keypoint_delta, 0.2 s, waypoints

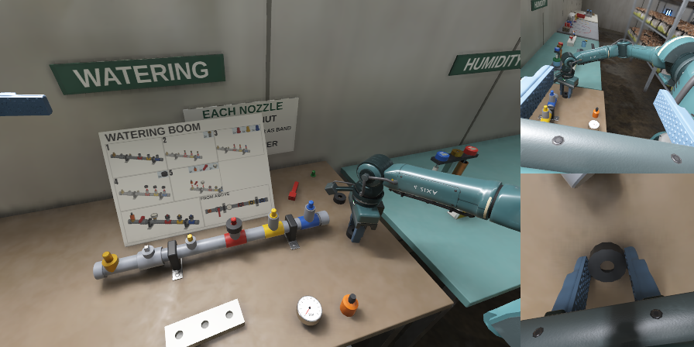R 259 534 441, 1 100 0, 12 0 99, 37. L -228 99 193, 98 7 20, 20 0 -98, 110. Base. Camera 548, 0 60 80, 100 0 0

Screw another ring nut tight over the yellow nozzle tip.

R500490500503500504497500496 B500500500
